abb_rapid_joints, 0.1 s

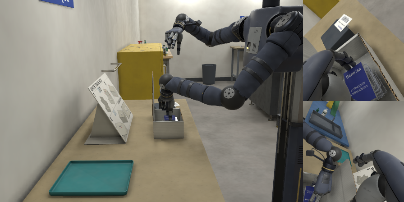R joints 45 74 -27 124 108 -57 -19, 441 -202 394, 17 30 -94, 45 83 35, 96, tips 15 -12 123, 23 105 124, 6 106 125, -10 40 66, -22 39 59. L joints 40 5 -50 75 61 -74 -51, 489 -84 77, 0 0 -100, 10 100 0, 77, tips 15 0 125, 24 -91 125, 7 -91 125, -10 -41 62, -21 -40 55. Torso joints 843. Base. Camera 679 1260 508, -7 -97 -25, -100 8 -3
T_ROB_R: MoveAbsJ [44.9,73.6,-27.1,124.2,107.8,-57.2,-19.3], vmax, fine, tool0;
T_ROB_R: g_MoveTo 96.0;
T_ROB_R: Set_thumb [15.1,-12.1,123.1];
T_ROB_R: Set_index [23.2,105.1,124.4];
T_ROB_R: Set_middle [6.2,106.2,125.3];
T_ROB_R: Set_ring [-9.7,40.1,66.1];
T_ROB_R: Set_little [-21.7,39.2,59.4];
T_ROB_L: MoveAbsJ [40.4,4.6,-50.2,74.6,61.3,-74.2,-50.9], vmax, fine, tool0;
T_ROB_L: g_MoveTo 76.7;
T_ROB_L: Set_thumb [14.8,0.4,124.6];
T_ROB_L: Set_index [23.9,-91.2,125.3];
T_ROB_L: Set_middle [6.6,-91.5,125.1];
T_ROB_L: Set_ring [-10.0,-40.8,61.6];
T_ROB_L: Set_little [-21.4,-40.2,55.2];
Set_torso [843.4];
Set_base [0.0,0.0,0.0];

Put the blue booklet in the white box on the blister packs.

T_ROB_R: MoveAbsJ [42.7,68.4,-27.0,116.4,113.8,-63.2,-39.7], vmax, fine, tool0;
T_ROB_R: g_MoveTo 78.6;
T_ROB_R: Set_thumb [15.1,-0.3,124.0];
T_ROB_R: Set_index [23.7,89.9,125.1];
T_ROB_R: Set_middle [6.2,93.8,125.3];
T_ROB_R: Set_ring [-9.8,40.2,66.0];
T_ROB_R: Set_little [-21.4,38.9,60.0];
T_ROB_L: MoveAbsJ [40.9,4.6,-50.1,74.9,61.5,-74.8,-50.3], vmax, fine, tool0;
T_ROB_L: g_MoveTo 75.5;
T_ROB_L: Set_ring [-10.0,-40.7,61.5];
T_ROB_L: Set_little [-21.0,-40.2,55.0];
Set_base [-0.1,0.0,0.0];
